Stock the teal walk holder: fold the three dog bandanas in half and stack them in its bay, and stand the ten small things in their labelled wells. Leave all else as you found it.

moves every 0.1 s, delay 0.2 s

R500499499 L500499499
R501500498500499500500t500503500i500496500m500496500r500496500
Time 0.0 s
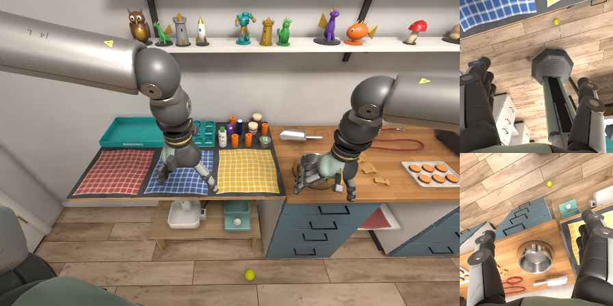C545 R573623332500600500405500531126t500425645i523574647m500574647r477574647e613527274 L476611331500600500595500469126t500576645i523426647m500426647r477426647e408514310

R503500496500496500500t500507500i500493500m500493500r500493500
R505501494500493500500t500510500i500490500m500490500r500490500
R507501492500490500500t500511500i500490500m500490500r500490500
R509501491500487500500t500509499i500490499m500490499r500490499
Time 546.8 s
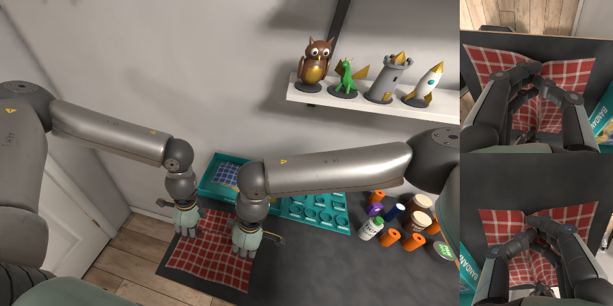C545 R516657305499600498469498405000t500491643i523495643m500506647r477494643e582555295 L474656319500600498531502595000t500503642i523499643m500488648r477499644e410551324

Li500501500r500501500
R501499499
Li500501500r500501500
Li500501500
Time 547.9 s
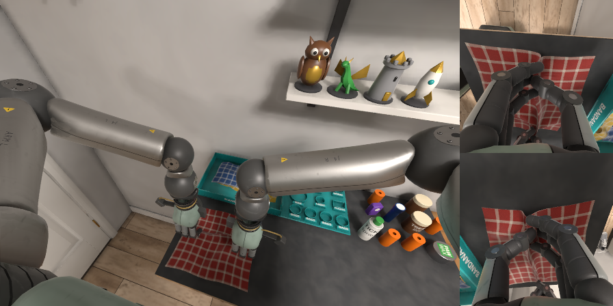C545 R516656305499600498469498405000t500491643i523495643m500507647r477494643e582555295 L475655319500600499531501595000t500500640i523501643m500490648r477500644e410550324

L498498500499500500500t500526503m500483500r500479501
L497499500i500486500
L497499500t500507501i500493500
L498499500500500501500
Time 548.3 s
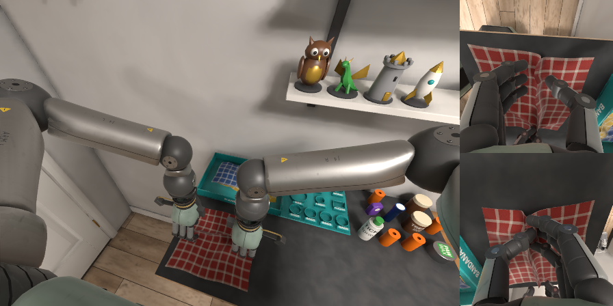C545 R516656305499600498469498405000t500491643i523495643m500507647r477494643e582555295 L474655320500600498531502595031t500525645i523477647m500476647r477477646e409550323

Lt500501500
hold
hold
hold
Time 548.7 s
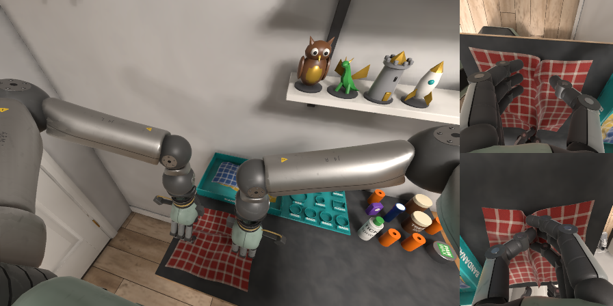C545 R516656305499600498469498405000t500491643i523495643m500507647r477494643e582555295 L473655320499600497531503595040t500530645i523472646m500472647r477472646e409550323

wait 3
L501500498
L501501497t500496499i500502500m500503499r500502500
L501503497t500499500i500501500m500502500r500501500
L502504497t500498500
L502506497t500493498i500504499m500504499r500503499
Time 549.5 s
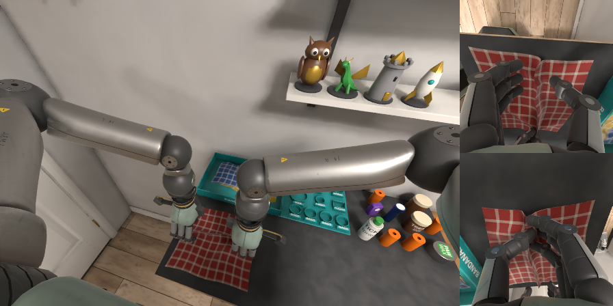C545 R516656305499600498469498405000t500491643i523495643m500507647r477494643e582555295 L473655320499600497531503595040t500530645i523472646m500472647r477473646e409550323

L501506498t500500501i500501500m500501500r500500501
L501506498t500494499i500504500m500503500r500503500
L501505498t500502501i500499501m500499501r500500501
L501503499
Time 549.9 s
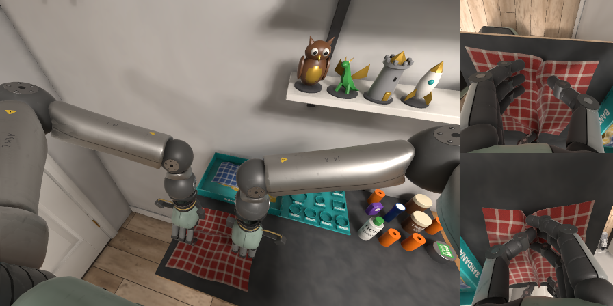C545 R516656305499600498469498405000t500491643i523495643m500507647r477494643e582555295 L473658319499600497531503595032t500525644i523475646m500475646r477475646e410552324

L500502499i500499500m500499500
hold
hold
hold
